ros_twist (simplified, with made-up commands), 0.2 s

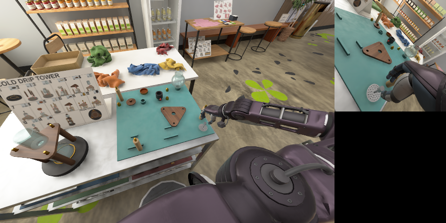R 312 -370 911, 0 0 -100, 100 9 0, 29, tips 13 19 105, 19 61 106, 5 61 105, -9 34 56, -18 33 50. Base. Head -28 52. Camera 116 -38 1393, 55 -29 -78, -46 -89 0

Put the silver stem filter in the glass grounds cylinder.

twist: {linear: {x: 0.008, y: 0.003, z: -0.001}, angular: {x: 0.00, y: 0.00, z: 0.00}}
gripper: {position: 0.030}
thumb: {thumb_x: 0.000, thumb_y: 0.000, thumb_z: 0.000}
index: {index_x: 0.000, index_y: 0.000, index_z: 0.000}
middle: {middle_x: 0.000, middle_y: 0.000, middle_z: 0.000}
ring: {ring_x: 0.000, ring_y: 0.000, ring_z: 0.000}
little: {little_x: 0.000, little_y: 0.000, little_z: 0.000}
cmd_vel: {linear: {x: 0.000, y: 0.000}, angular: {z: 0.00}}
head: {pan: 0.00, tilt: 0.00}
